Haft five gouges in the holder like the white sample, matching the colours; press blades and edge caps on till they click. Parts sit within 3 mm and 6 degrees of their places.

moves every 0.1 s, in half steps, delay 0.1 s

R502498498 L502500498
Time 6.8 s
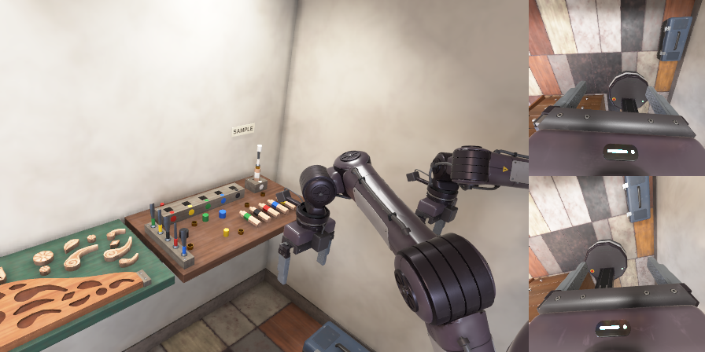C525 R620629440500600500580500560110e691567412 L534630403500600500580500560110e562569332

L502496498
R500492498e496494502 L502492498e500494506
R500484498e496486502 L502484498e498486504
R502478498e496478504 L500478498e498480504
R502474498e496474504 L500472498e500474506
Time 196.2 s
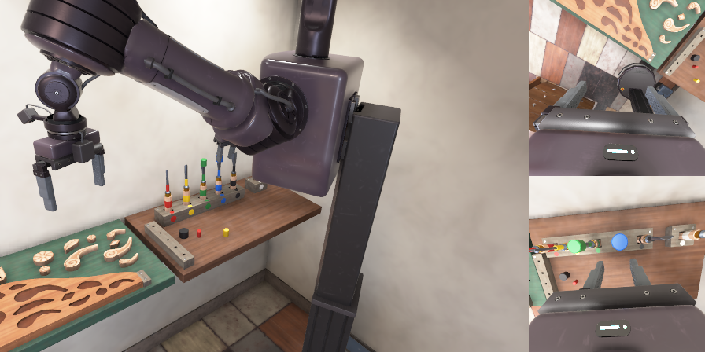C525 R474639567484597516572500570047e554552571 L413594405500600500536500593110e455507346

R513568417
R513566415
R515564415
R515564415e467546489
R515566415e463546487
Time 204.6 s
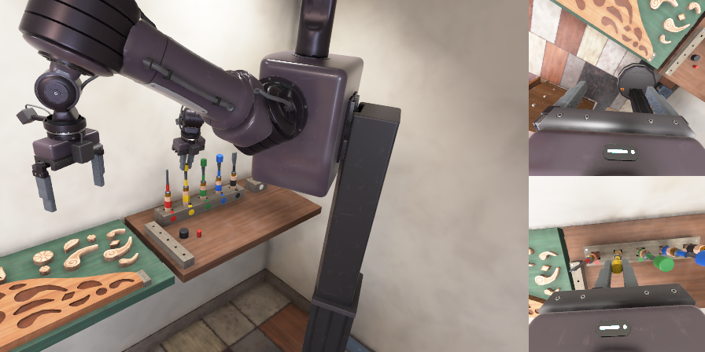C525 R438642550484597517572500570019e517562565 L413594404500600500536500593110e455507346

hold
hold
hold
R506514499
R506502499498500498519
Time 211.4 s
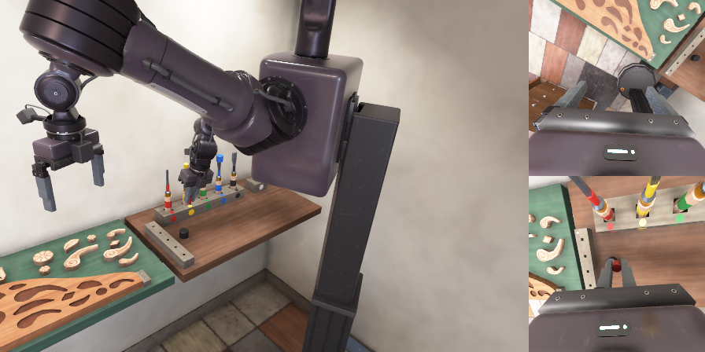C525 R446658522474596506571515569015e520569563 L413594405500600500536500593110e455507346

R451418536489500511500e507462515
R451420538489500511500
R447428540489500511500
R447442540489500511500
R455464532491500509500
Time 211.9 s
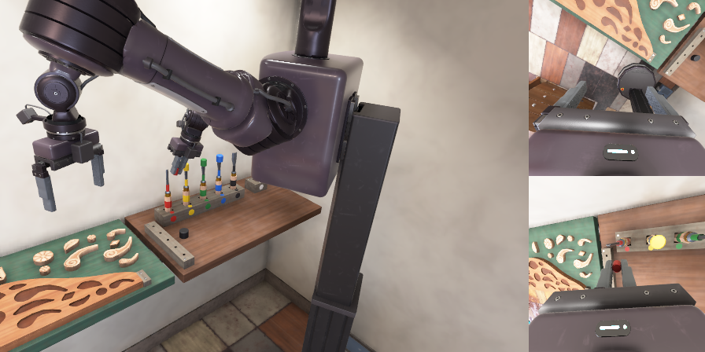C525 R431637532464593496568529567015e523560567 L413594405500600500536500593110e455507346

R468488523495500508500
R485498511
R498500502
hold
hold
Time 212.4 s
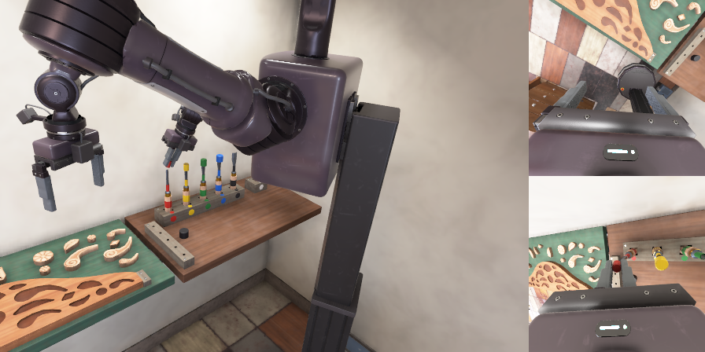C525 R425634537460591493567535566015e523560567 L413594405500600500536500593110e455507346

hold
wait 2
R500508500
R498514500
R498512498
R496504496
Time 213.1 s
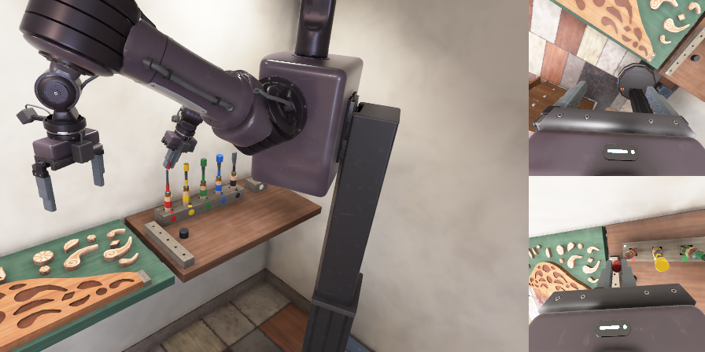C525 R425636537460591493567534566015e522560567 L413594405500600500536500593110e455507346

R498504496
R502508498502500498500
R504510498509500491500
R502506498517500483500
R500504498522500478500
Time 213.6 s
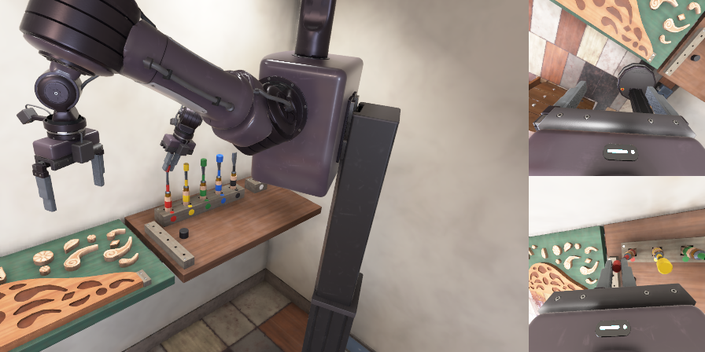C525 R424638536463593495568531567015e519561566 L413594405500600500536500593110e455507346

R502504498522500478500
R502504498522500478500e431488464
R504506500520500480500
R504510500513500487500
R504518500
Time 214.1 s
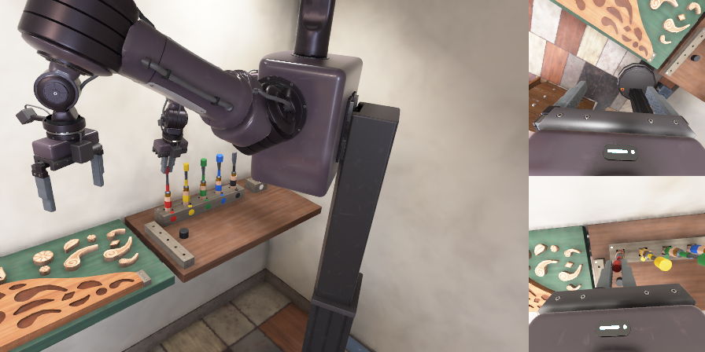C525 R424640536482597514571503570015e502559557 L413594405500600500536500593110e455506346

R504522500
R506528500
R506528502
hold
hold
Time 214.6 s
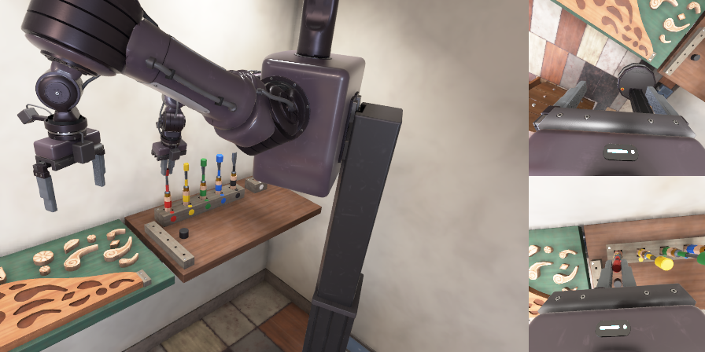C525 R424642536483597517571500570015e500560556 L414594404500600500536500593110e455506346

hold
R506514502
R506502502498500498519
R504500502
hold
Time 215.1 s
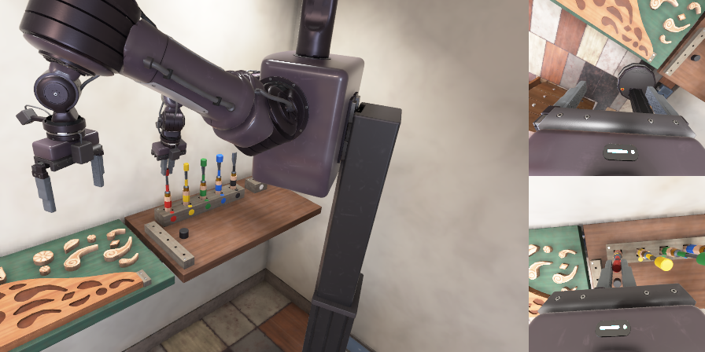C525 R424642536485597517571499570015e500560556 L413595405500600500536500593110e455506347

hold
hold
hold
R504496500
R504484498
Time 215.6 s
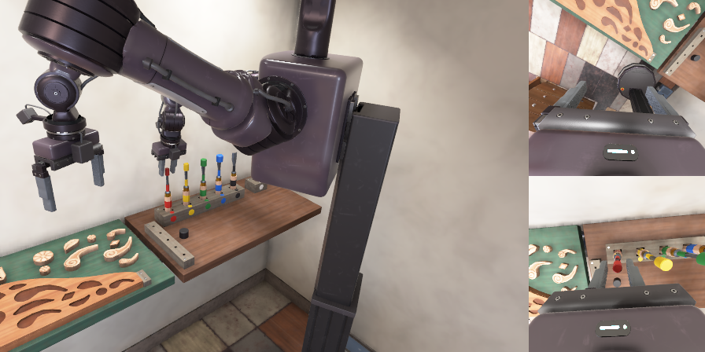C525 R424642536485597516571499570034e500560556 L413594405500600500536500593110e456507346

R506472495e496476504
R515470489e496466506
R524478482500500500517e500474506
R528504472e502496502
R531536464500502500500e498514496
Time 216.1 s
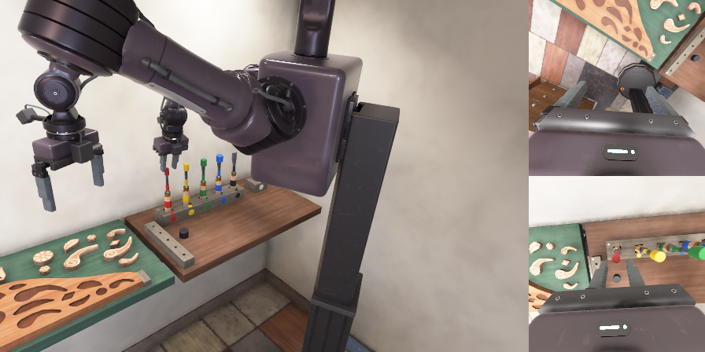C525 R427636534484597516571500570034e501554558 L413594405500600500536500593110e456507346

R531562460
R533576461
R531580460
R532580458
R533582461
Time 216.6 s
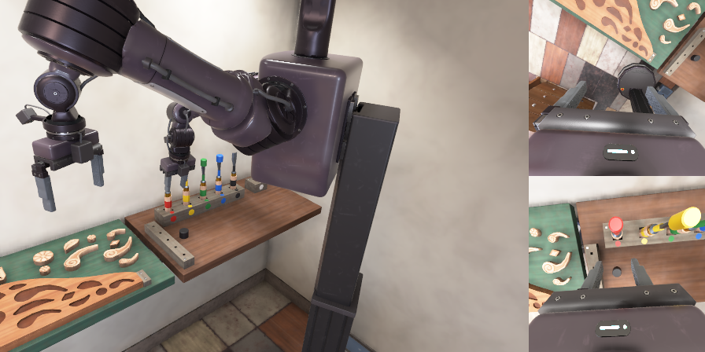C525 R435653523485597517572499569051e501562555 L413594405500600500536500593110e455507346

R533582463
R529578462498500502500e510554479
R529572466e520564478
R524556476e516550481
R515536485e505526486
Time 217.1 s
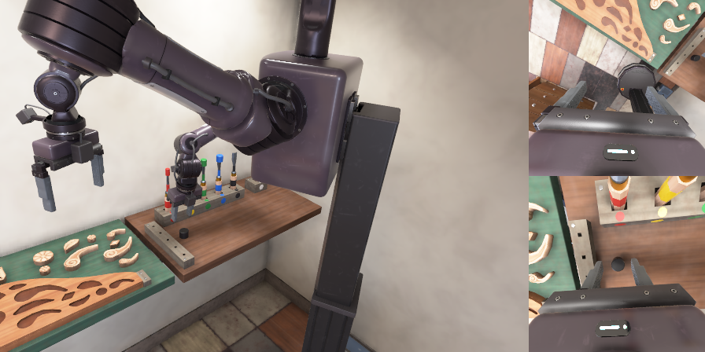C525 R443675513485598516572500569051e503577550 L413594405500600500536500593110e455507346

R507514493e499510492
hold
hold
hold
hold
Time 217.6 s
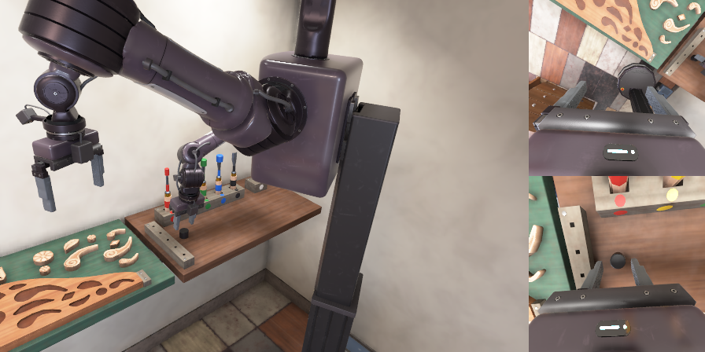C525 R445680510484597516572500569051e504580549 L413594405500600500536500593110e456507346

hold
hold
hold
hold
hold
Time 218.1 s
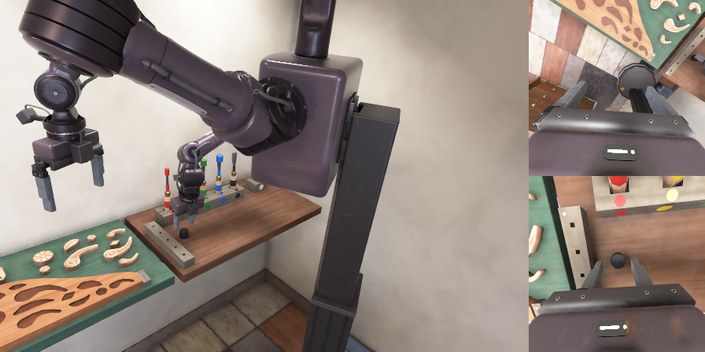C525 R445680510484598516572500569051e504580549 L413594405500600500536500593110e456507346

hold
hold
hold
hold
R502512502
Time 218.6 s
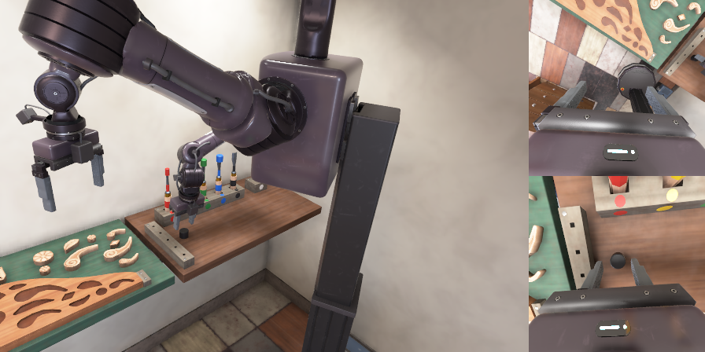C525 R445680510484597516572500569051e504580549 L413594405500600500536500593110e456507346

R502524502
R504534502
R504536502
R504532502
R502524500
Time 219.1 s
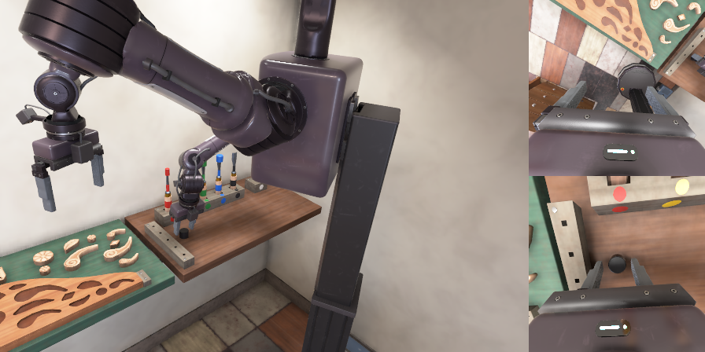C525 R445687511485598516572500569051e504583547 L413594405500600500536500593110e456507346

R502514500
hold
hold
R502498500500500500470
hold
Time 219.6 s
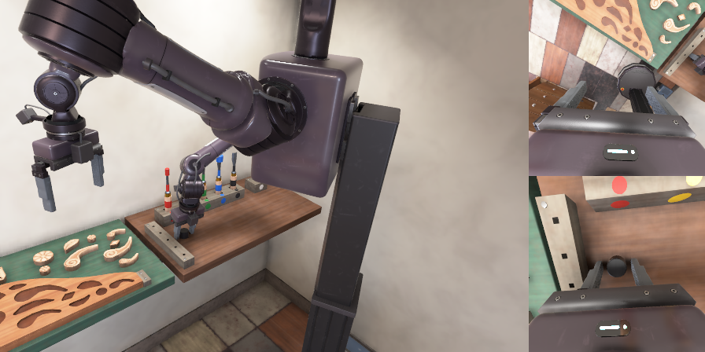C525 R445690511484598516572500569051e504584546 L413594405500600500536500593110e456507346

hold
R502498502
hold
hold
R502496500
R502484500
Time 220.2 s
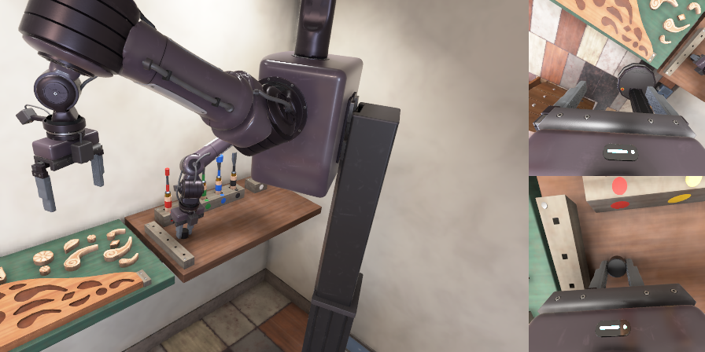C525 R445690511484598516572500569032e504584545 L413594405500600500536500593110e456507346

R504470504
R514458519e510476525
R527450538
R537444559498500502500
R546440572
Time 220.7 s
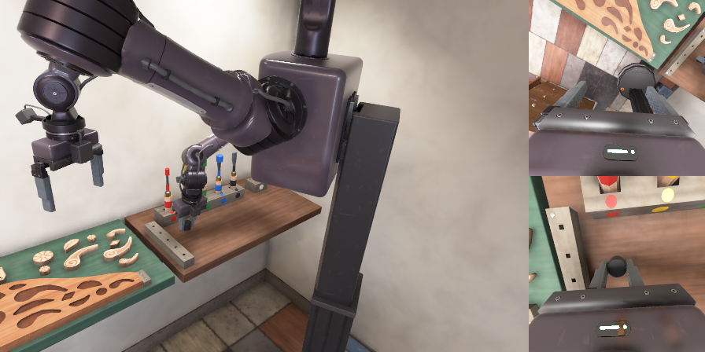C525 R447681515484597516572500569032e508579551 L413594404500600500536500593110e455506346

R548438578498500502500
R548438578498500504500e570446550
R548440576498500504500
R548440576496500502500
R546440578
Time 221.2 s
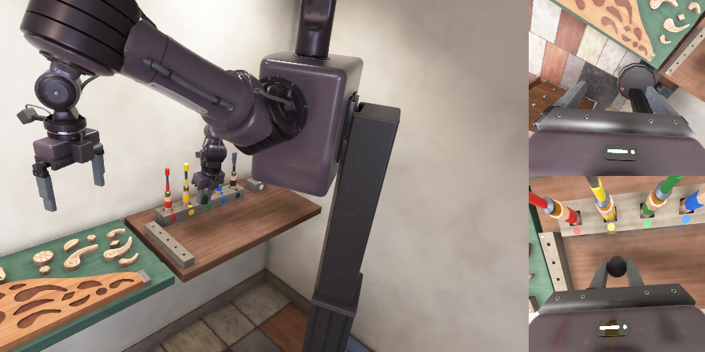C525 R460665536481597514572504569032e528565567 L413594405500600500536500593110e455507346

R546440578498500502500
R548442576498500504500
R546440576498500504500
R544440578498500502500
R544440580496500502500
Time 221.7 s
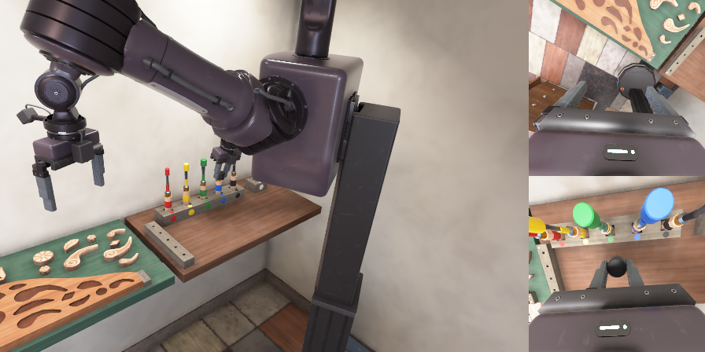C525 R472648557479597511572508569032e552551571 L413594405500600500536500593110e455507346

R539442582496500504500
R535448585496500504500
R527462591496500504500
R514476592496500506500
R506492573
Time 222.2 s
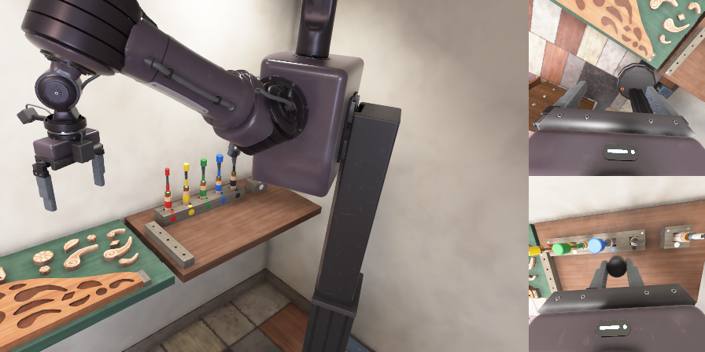C525 R482634581476597507571513569032e568542568 L413594405500600500536500593110e455507346

R502504548498502504500
R500506522
hold
hold
hold
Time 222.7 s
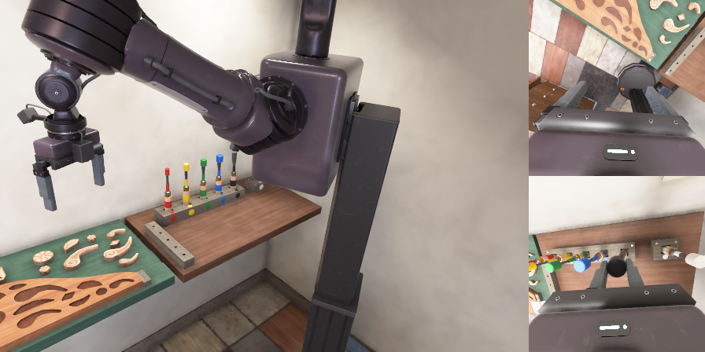C525 R482634593473596505571517568032e568542568 L413594405500600500536500593110e455507346

hold
hold
hold
hold
hold
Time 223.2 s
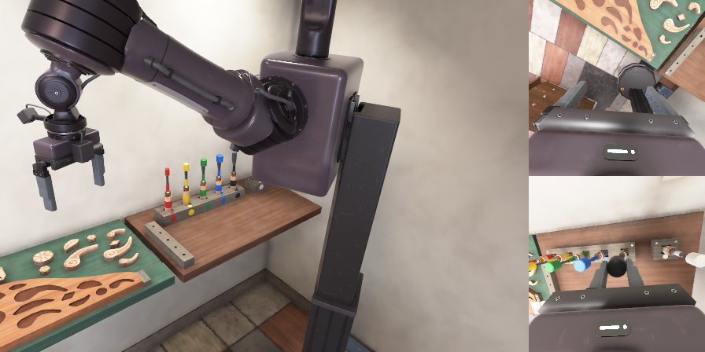C525 R482634593473596505571516568032e568542568 L413594405500600500536500593110e455507346

R502496494
hold
hold
R500498498
hold
hold
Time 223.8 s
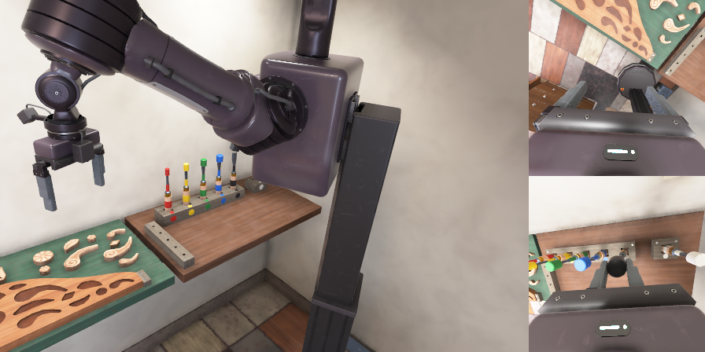C525 R482634593473596505571516568032e568542568 L413594405500600500536500593110e455507346

R500502500
R498504502
R498506500
R500508498502500500500
R500504496
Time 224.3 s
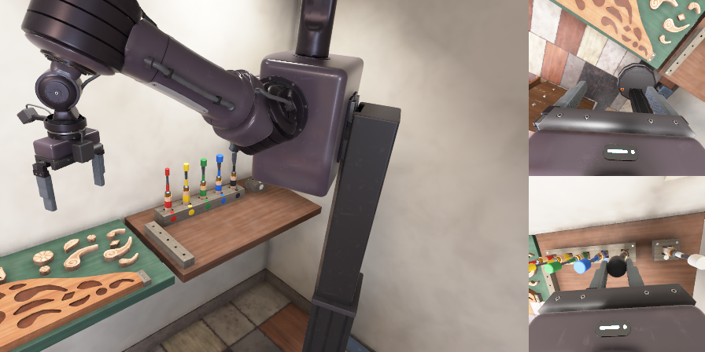C525 R481636593473596505571516568032e567543569 L413594405500600500536500593110e455507346

R499500494
R499504494
R500510494500500498500
R504510496506500495500
R504508496513500489500
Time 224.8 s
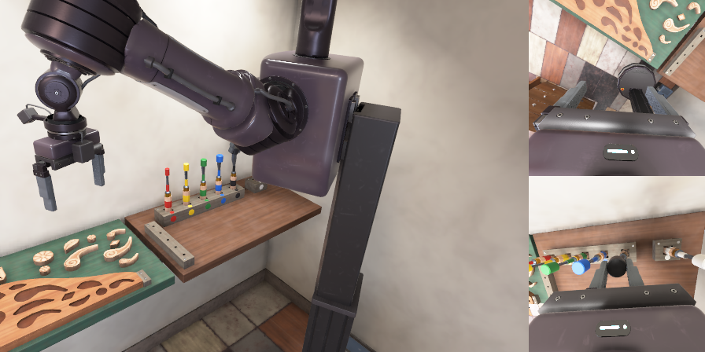C525 R481638592474596506571515569032e566543569 L413594405500600500536500593110e455507346

R504508496515500485500
R502508496513500485500
R502514496509500491500
R502518496
R502522498
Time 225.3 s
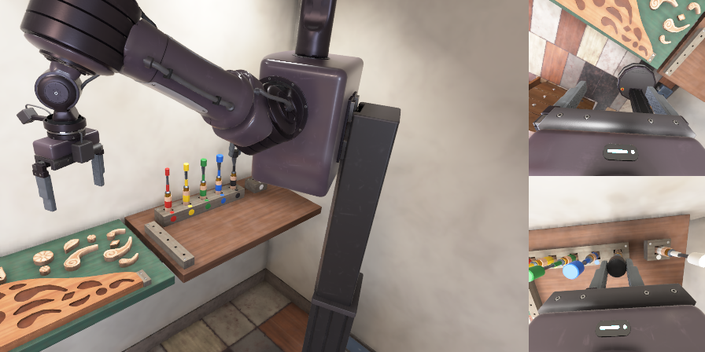C525 R481641592484597517572500569032e561546570 L413594405500600500536500593110e455507346

R504524498
R506526499
hold
hold
hold
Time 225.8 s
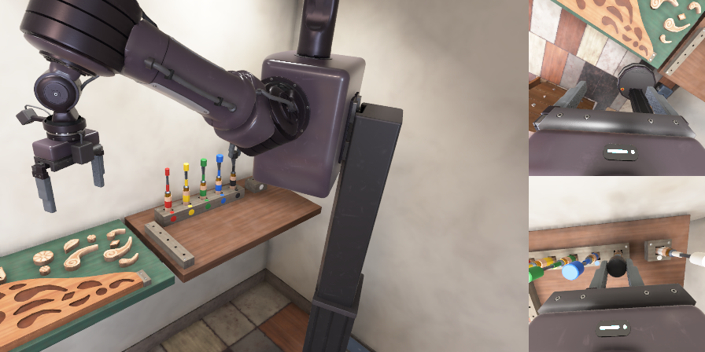C525 R481642592484597518572500569032e560547570 L413594404500600500536500593110e455506347

hold
R506512499
R506500499498500498519
R504498500
hold
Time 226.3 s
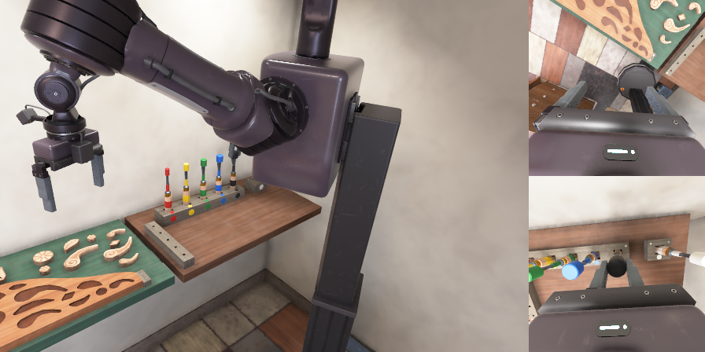C525 R481642592485597517572499569032e560547570 L413594405500600500536500593110e455507347

hold
hold
hold
R502496498
R504484496
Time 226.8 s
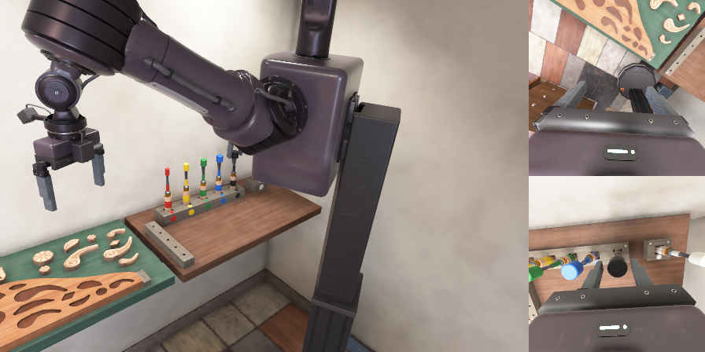C525 R482642592485597517572499569051e561546570 L413594405500600500536500593110e455507346

R509470493500498502500
R520456480500494500500
R531446464500488500529
R547452448500480500500
R562466435500474500500e566474475
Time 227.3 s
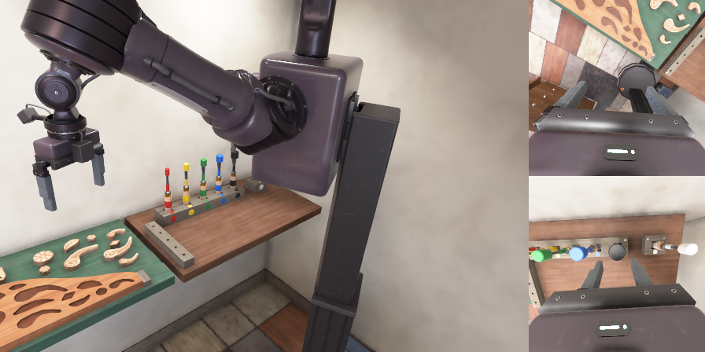C525 R486632587483597516567500574051e567542569 L413594405500600500536500593110e455507346

R566478431500472500500e565478469
R560484435498474500500
R544490450498480500500
R529496468500488500500
R513498485
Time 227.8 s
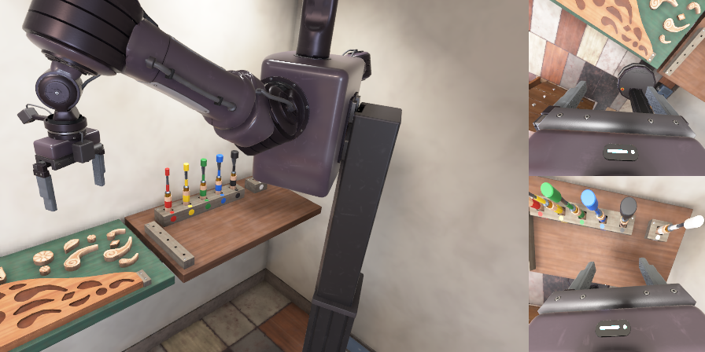C525 R501627571480597511549500587080e584535560 L413594405500600500536500593110e455507347

hold
hold
hold
hold
hold
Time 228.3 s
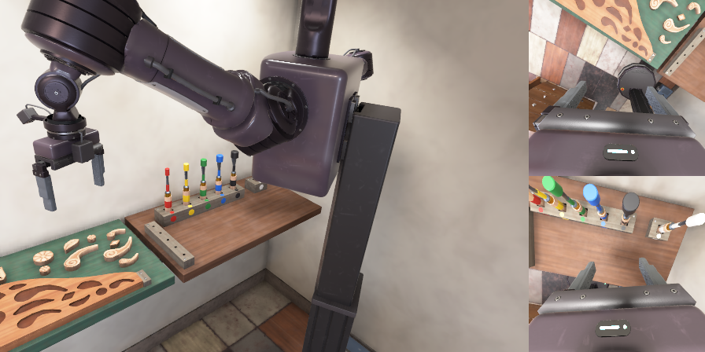C525 R502627570480597511549500587080e586534559 L413594405500600500536500593110e455507347

hold
R502500500
hold
hold
R502498498
hold
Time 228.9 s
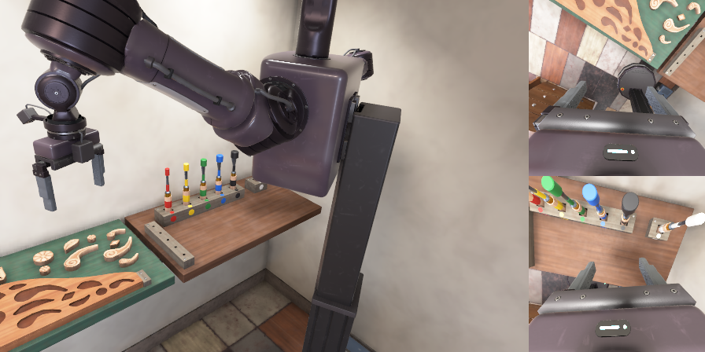C525 R502627570480597511549500587080e586534559 L413594405500600500536500593110e455507347

hold
R502498498
hold
hold
hold
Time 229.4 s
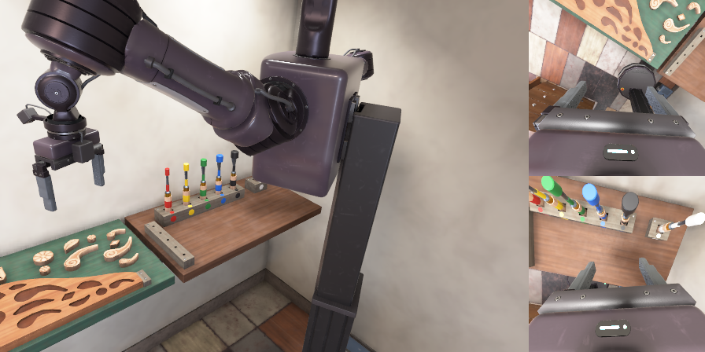C525 R502627570480597511549500587080e586534559 L413594405500600500536500593110e455507347

done
